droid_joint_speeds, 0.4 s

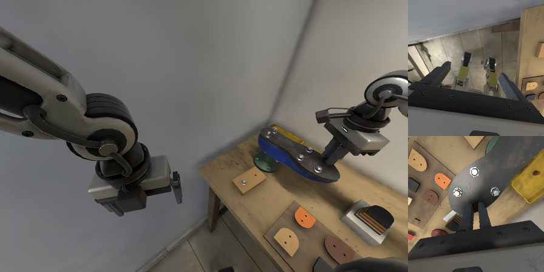R joints 124 99 -119 119 -92 97 123, 305 -432 165, 0 0 -100, 98 -20 0, 13. L joints 153 3 -139 133 -37 33 -111, 271 68 182, 0 0 -100, 0 -100 0, 110. Torso joints 412. Base. Camera 122 -17 492, 72 -16 -67, -21 -98 0

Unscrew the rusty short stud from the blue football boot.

[-0.01, 0.01, 0.02, 0.01, -0.01, -0.01, -2.23, 1.00, 0.00, 0.00, 0.00, 0.00, 0.00, 0.00, 0.00, 0.00, 0.000, 0.000, 0.000, 0.000]
